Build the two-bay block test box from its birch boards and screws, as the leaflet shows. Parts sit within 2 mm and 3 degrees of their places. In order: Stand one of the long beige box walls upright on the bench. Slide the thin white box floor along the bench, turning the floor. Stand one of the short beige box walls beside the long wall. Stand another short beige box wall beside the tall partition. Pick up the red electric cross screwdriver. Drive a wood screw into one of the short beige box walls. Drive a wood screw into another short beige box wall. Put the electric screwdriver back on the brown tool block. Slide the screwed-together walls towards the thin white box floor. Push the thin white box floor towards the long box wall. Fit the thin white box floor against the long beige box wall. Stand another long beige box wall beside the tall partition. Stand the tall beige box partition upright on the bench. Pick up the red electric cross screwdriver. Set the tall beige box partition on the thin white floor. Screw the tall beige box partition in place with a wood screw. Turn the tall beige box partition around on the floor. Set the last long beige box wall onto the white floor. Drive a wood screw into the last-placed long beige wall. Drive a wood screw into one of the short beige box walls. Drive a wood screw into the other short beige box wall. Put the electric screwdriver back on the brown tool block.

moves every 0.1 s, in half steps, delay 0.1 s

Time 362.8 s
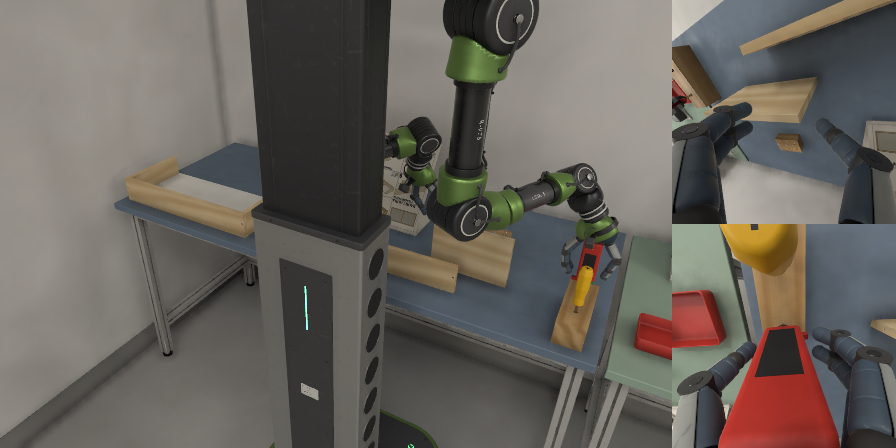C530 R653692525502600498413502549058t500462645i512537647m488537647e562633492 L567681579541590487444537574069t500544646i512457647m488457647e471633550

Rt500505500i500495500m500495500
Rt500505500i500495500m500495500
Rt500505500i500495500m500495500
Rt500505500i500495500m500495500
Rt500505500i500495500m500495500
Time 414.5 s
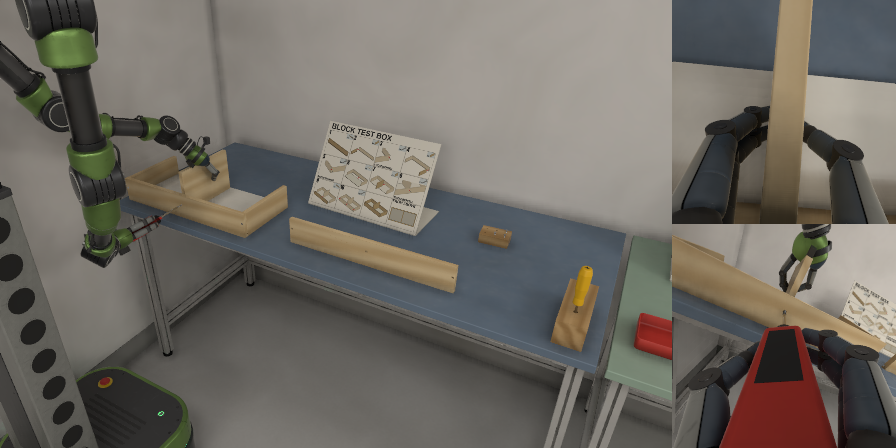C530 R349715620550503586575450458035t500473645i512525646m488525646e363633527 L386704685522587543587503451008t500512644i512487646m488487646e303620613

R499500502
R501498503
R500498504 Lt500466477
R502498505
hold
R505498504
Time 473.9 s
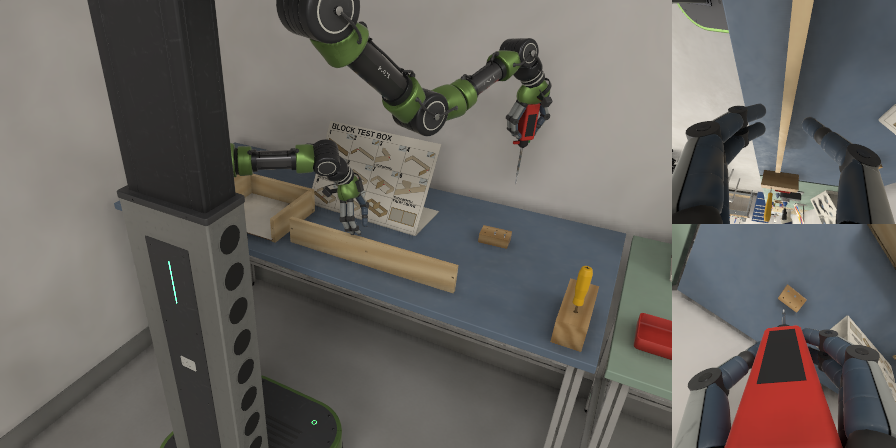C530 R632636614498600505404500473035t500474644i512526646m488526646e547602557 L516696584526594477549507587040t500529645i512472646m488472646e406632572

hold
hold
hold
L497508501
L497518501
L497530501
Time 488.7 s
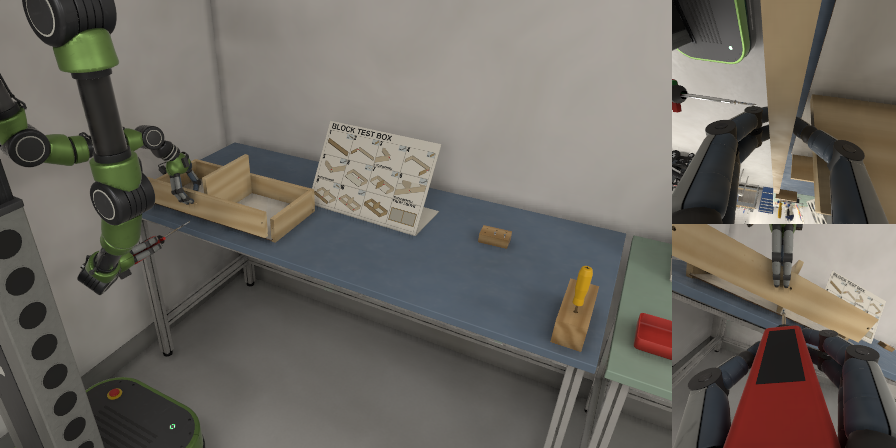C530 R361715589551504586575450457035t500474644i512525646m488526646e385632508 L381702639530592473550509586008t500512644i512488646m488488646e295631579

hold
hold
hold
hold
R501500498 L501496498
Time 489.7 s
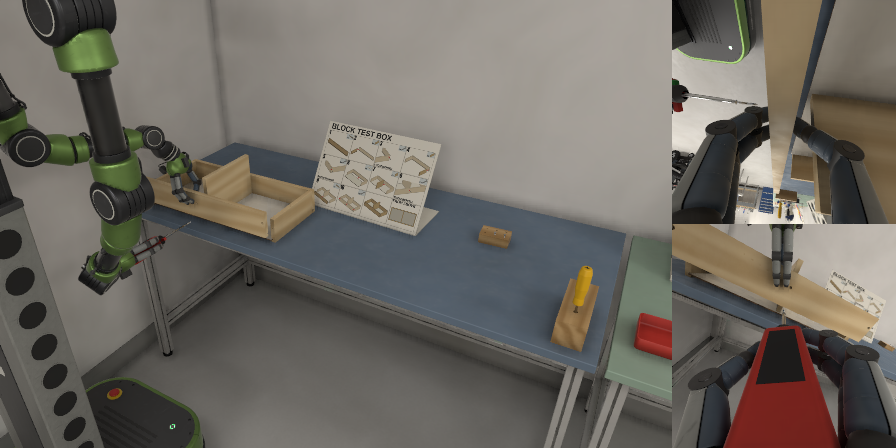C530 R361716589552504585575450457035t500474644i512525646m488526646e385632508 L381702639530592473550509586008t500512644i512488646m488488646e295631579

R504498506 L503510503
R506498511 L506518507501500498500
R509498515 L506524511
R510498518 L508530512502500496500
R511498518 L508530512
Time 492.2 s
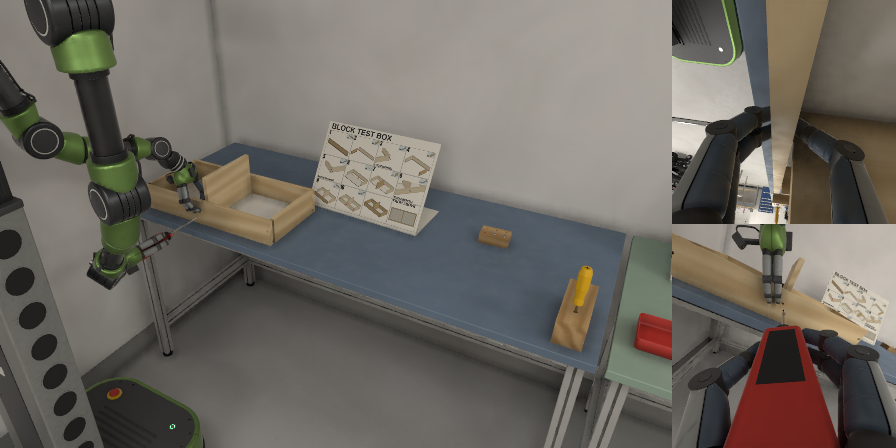C530 R364715595552504586575450457035t500474644i512525646m488526646e383632507 L384713645531592474551507586008t500513644i512488645m488488645e302629587

L504500506
L504500506
L504500506
L504500506
L504500506
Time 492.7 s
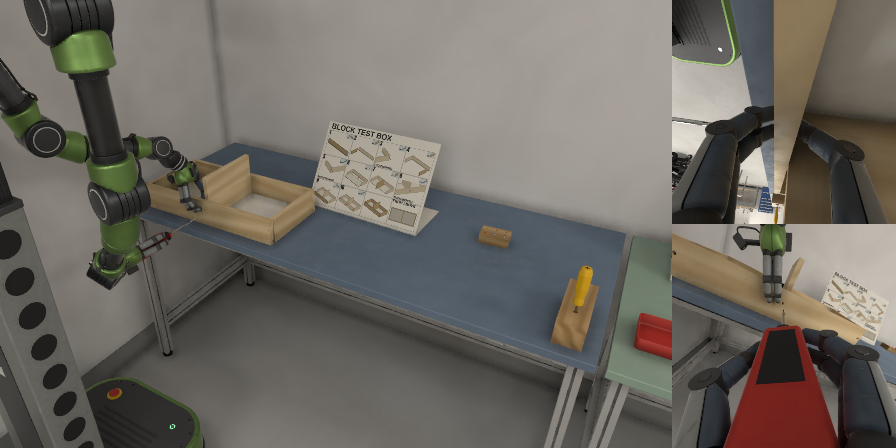C530 R364715595552504586575450457035t500474644i512525646m488526646e383632507 L384713646531592474551507586008t500513644i512488645m488488645e303628588

hold
hold
Lt500467480i500529484m500534477
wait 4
L502498501501500498500
L500498500
hold
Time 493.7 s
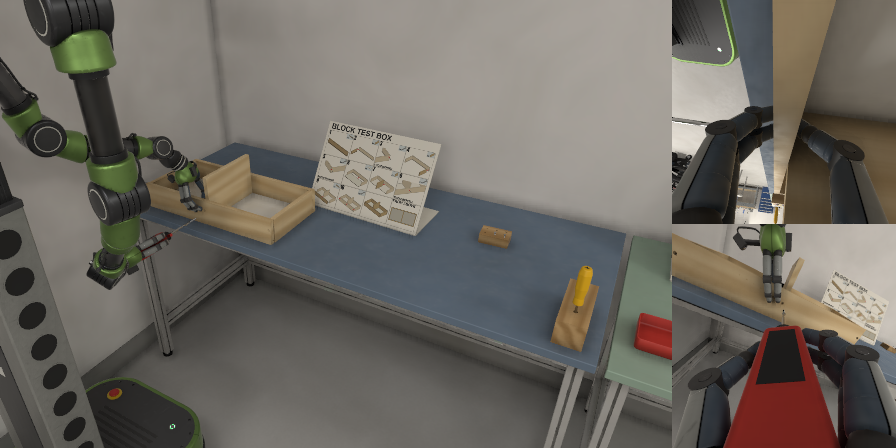C530 R364715595552504586575450457035t500474644i512525646m488526646e383632507 L384713646531592474551507586008t500513644i512488645m488488645e303628588

L500496500503500497500
L500496500504500495500
L502498501507500494500
L502498501507500494500
L502498501507500494500
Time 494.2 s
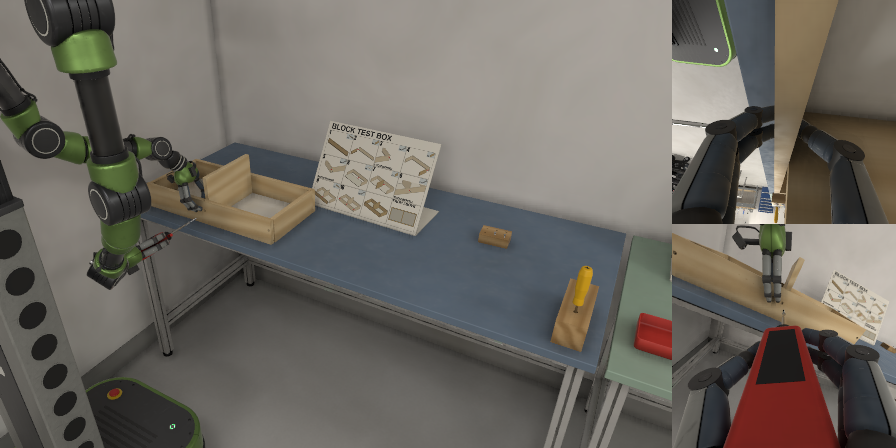C530 R364715595552504586575450457035t500474644i512525646m488526646e384632507 L384713647533592477551504586008t500513644i512488645m488488645e302629586

L502498501506500496500
L502498501506500496500
hold
L502498501503500497500
hold
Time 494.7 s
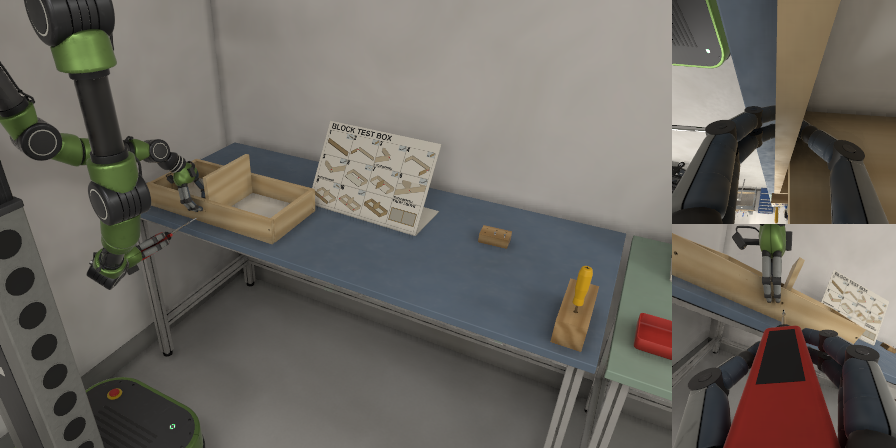C530 R364715595552504586575450457035t500474644i512525646m488526646e384632507 L385713647535592481551499586008t500513644i512488645m488489645e301629585

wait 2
L502498501501500498500
L502498501502500496500
L503496499503500497500
L503496499503500497500
L503496499503500497500t500466479m500533478
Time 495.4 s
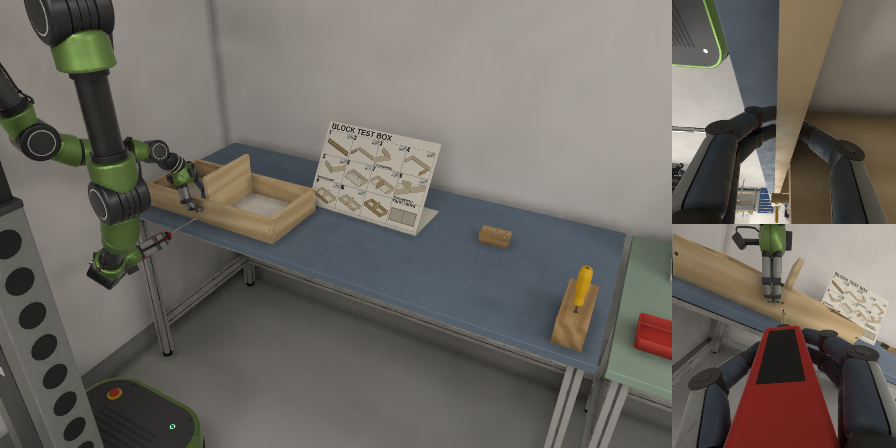C530 R364715595552504586575450457035t500474644i512525646m488526646e383633507 L385713647535592482551497586008t500513644i512488645m488489645e300629584

hold
L501496498503500497500
hold
hold
hold
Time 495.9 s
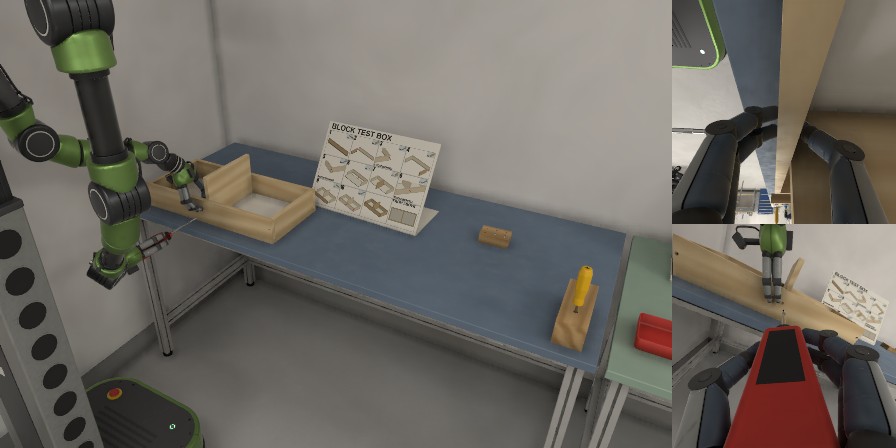C530 R364715595552504586575450457035t500474644i512525646m488526646e384632507 L385713647536592484551495586008t500513644i512488645m488489645e300630584

hold
L500496500498500499500
hold
L500496500496500500500
L500496500495500502500
L501496498495500502500
hold
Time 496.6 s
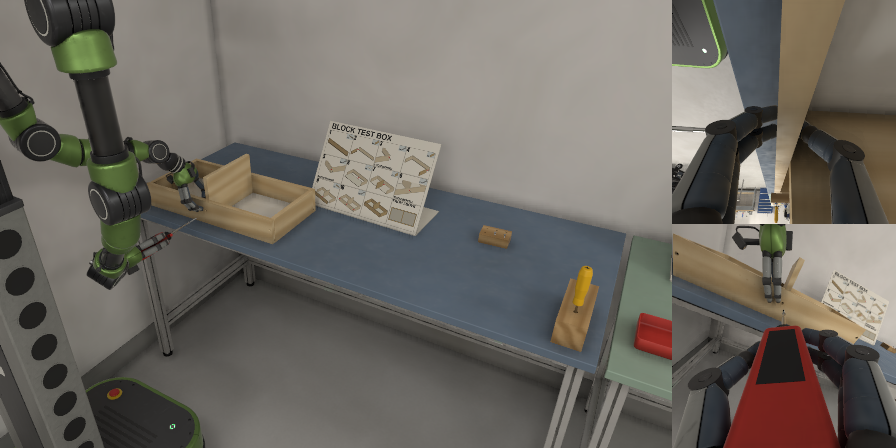C530 R364715595552504586575450457035t500474644i512525646m488526646e384632507 L385713647535592481550498586008t500513644i512488645m488489645e301629585

L501496498497500501500
hold
hold
L501496498
hold
hold
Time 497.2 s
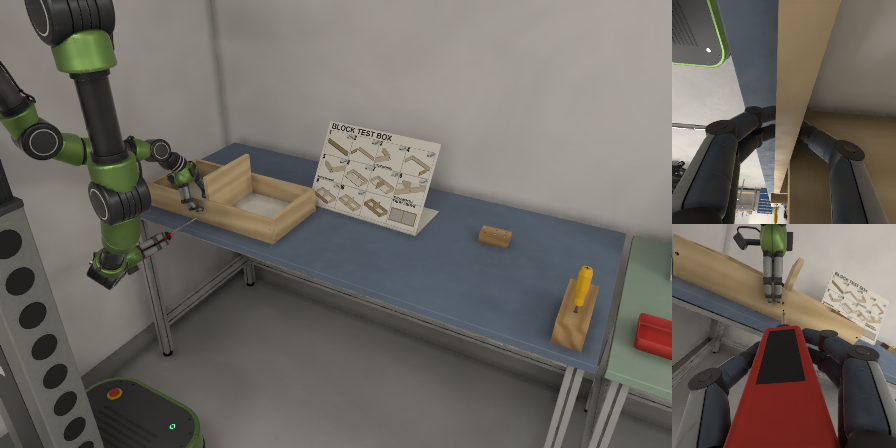C530 R364715595552504586575450457035t500474644i512525646m488526646e384632507 L385713647534592480550500586008t500513644i512488645m488489645e301629585

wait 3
L498496499
L498498499t500473485i500522490m500526485
Lt500490496i500508497m500510496
Lt500501500i500499500m500499500
Lt500502500i500498500m500498500
Lt500503500i500497500m500498500
L499500497t500504500i500497500m500497500
Lt500508500i500492500m500491500
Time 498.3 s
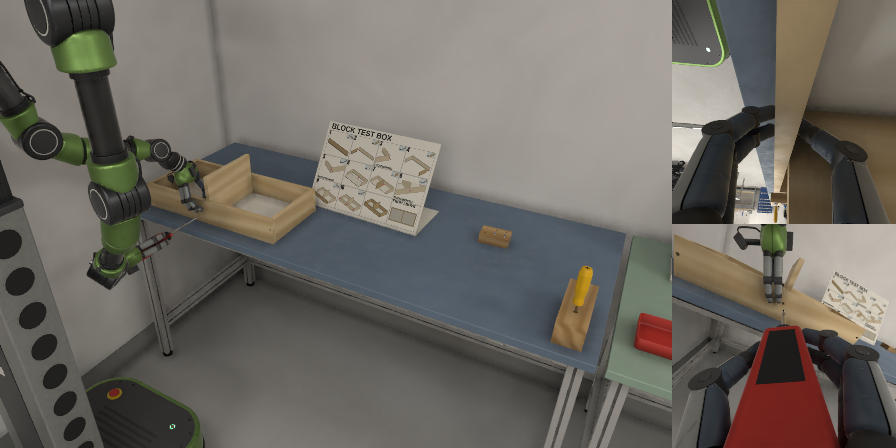C530 R364715595552504586575450457035t500474644i512525646m488526646e383632507 L385713647534592480550500586016t500517645i512484646m488485646e301629586

hold
Lt500505501i500494501m500494501
hold
L498498499
L496488500
L489476504
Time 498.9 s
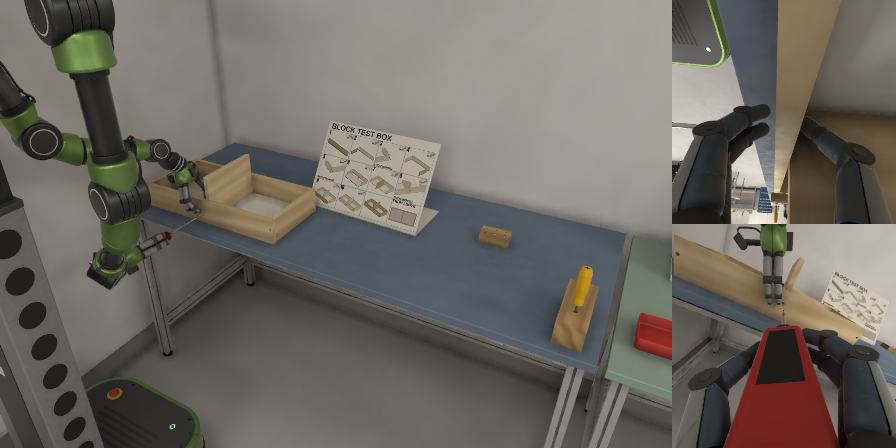C530 R364715595552504586575450457035t500474644i512525646m488526646e383632507 L385713647534592480550500586031t500525646i512477647m488476647e301629585

L484460506
L481448509
L477440512
L477440512499500502500
L480448511
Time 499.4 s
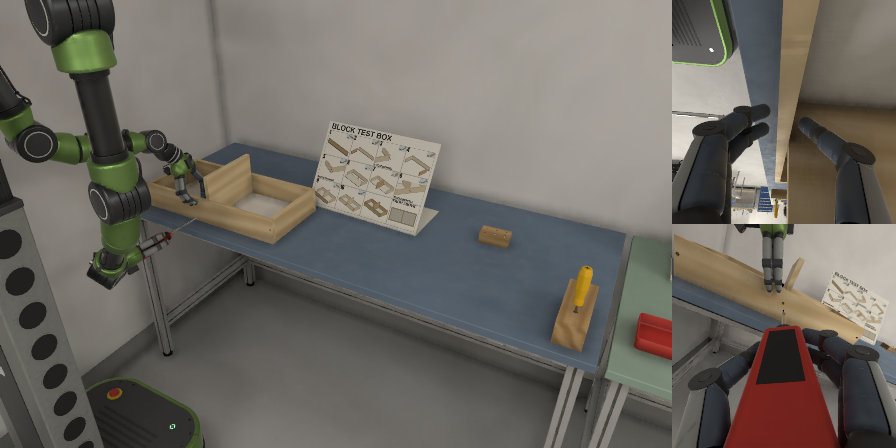C530 R364715595552504586575450457035t500474644i512525646m488526646e384632507 L382704649534592480550500586031t500525646i512477647m488476647e297630583

L484460506
L489476504
hold
hold
hold
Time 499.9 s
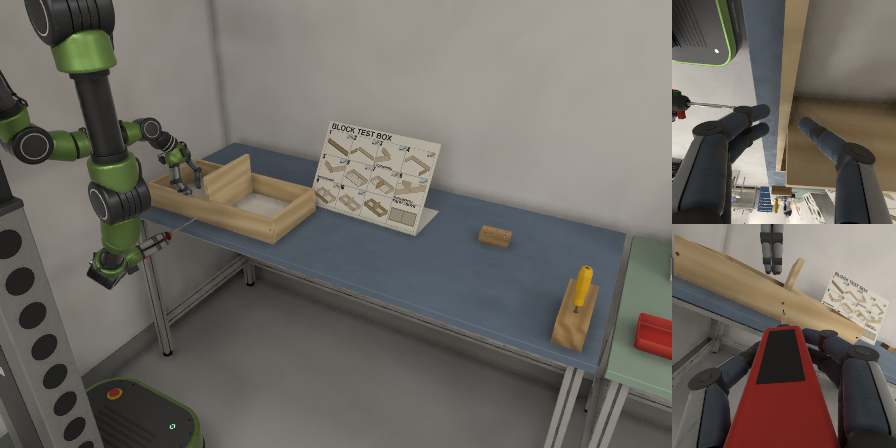C530 R364715595552504586575450457035t500474644i512525646m488526646e383632507 L379697650534592480550501586031t500525646i512477647m488476647e296631582

R503498508 L502482501495494496500t500501500i500498500m500499500
R507496519 L502466501489488491500
R510496526 L503450503478478486500
R512496527 L505444504468468479500m500499500
R514496528 L507442508457458474500
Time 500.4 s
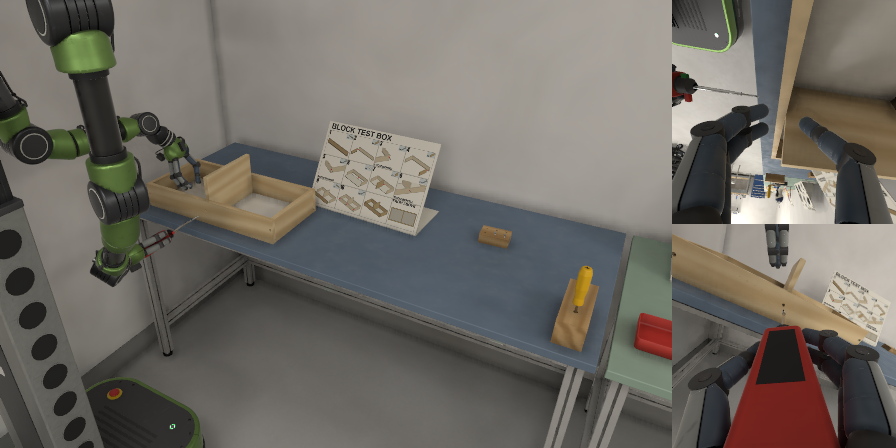C530 R366715599552504586575450457035t500474644i512525646m488526646e382633508 L380690651543586474541507591034t500526646i512475647m488475647e295631582

R513498525 L509448509450450469500
R510498518499498502500 L509456509446446469500
L510464507444446468500
L509470509444444468500
L510476507444444468500
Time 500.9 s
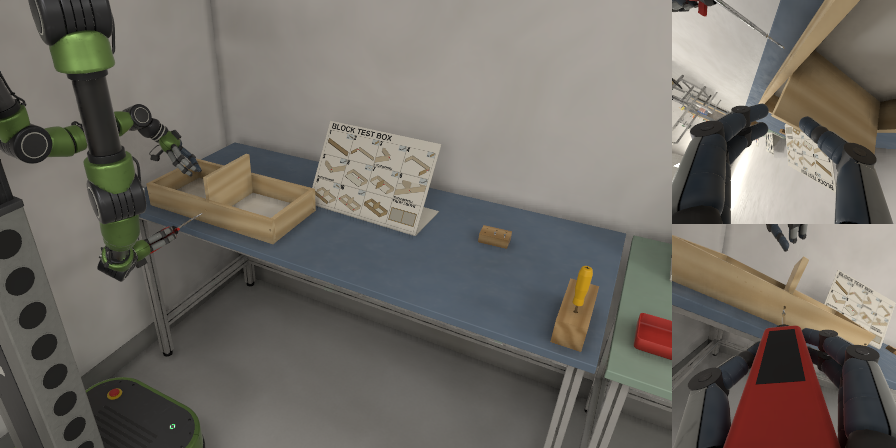C530 R368715603551505586576450458035t500474644i512525646m488526646e382633508 L383680653573561468509538592034t500526646i512475647m488475647e293631583

L510478507443444470500
L511480505443446470500
L511482505442446472500
L513482506442444472500
L514482504440444473500
